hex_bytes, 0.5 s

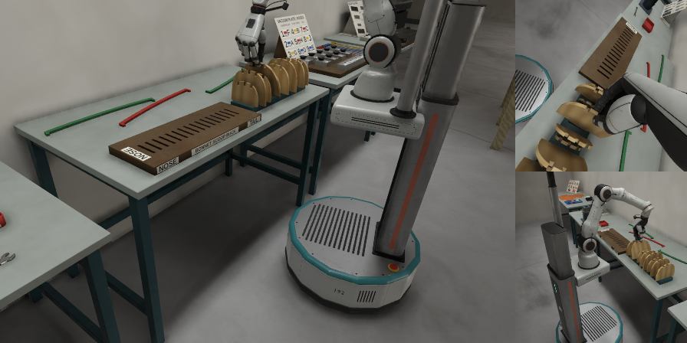R 25 384 1587, 20 94 29, -53 35 -77, 3, tips 22 55 177, 33 79 178, 9 78 179, -14 57 88, -30 57 79. Base. Camera 1381, 3 51 86, 100 -6 0

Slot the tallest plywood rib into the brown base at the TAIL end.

8046793EC800800800FFF8008008008067F07F58008008008038157C57FA8127CC800800800
